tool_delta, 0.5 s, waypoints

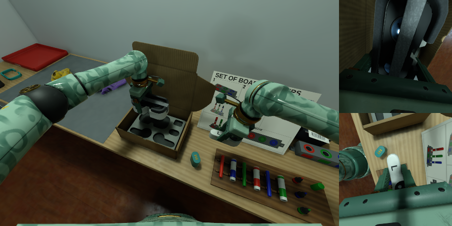R 193 435 261, -22 97 9, 38 1 92, 30. L -117 464 446, 0 100 0, -38 0 -93, 88. Base. Head 0 50. Camera 625, 0 77 64, 100 0 0

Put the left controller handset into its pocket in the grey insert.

R500500500500500500490 L495476582501500501490 B500500500
